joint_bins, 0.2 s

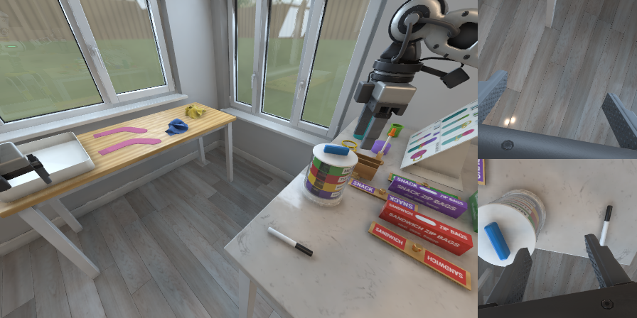R joints 136 74 -116 100 -75 106 151, 382 -403 1175, 1 0 -100, -81 58 -1, 60. L joints 101 60 -97 100 -112 85 78, 527 366 1085, 38 29 -88, 61 -79 0, 106. Torso joints 478. Base. Head -17 36. Camera 123 -26 1368, 78 -24 -58, -30 -95 0

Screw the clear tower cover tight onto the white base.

129 129 129 130 128 130 129 138 128 128 128 128 128 128 128 245 128 128 128 128 128 128
